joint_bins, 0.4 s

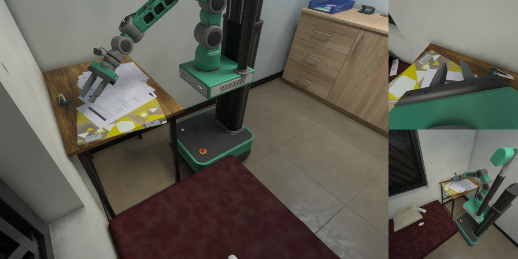R joints 5 -5 53 80 -18 -1 -33, 704 45 846, 78 24 -57, 46 -84 28, 38. Torso joints 371. Camera 754 916 1354, -41 -61 -68, -83 55 0

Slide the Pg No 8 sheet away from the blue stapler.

138 146 127 119 106 128 167 89 128
